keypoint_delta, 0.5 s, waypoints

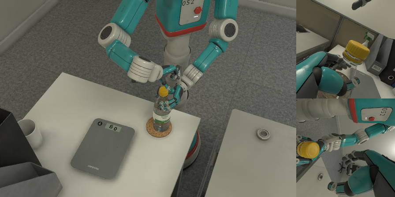R 81 716 652, 52 84 -15, 42 -10 90, 43, tips 10 4 82, 16 57 83, 4 57 83, -7 26 44, -14 26 39. L 42 821 668, -96 17 -22, -22 1 97, 22, tips 11 -14 81, 14 -44 82, 3 -49 82, -8 -55 80, -18 -59 71. Camera 1732, 0 77 64, 100 0 0

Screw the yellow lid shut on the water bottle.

R535515504380532529374544542t500500500i500500500m500500500l500500500 L501503500503499486496500516t498474490i499506498m500510496r501506499l499506502
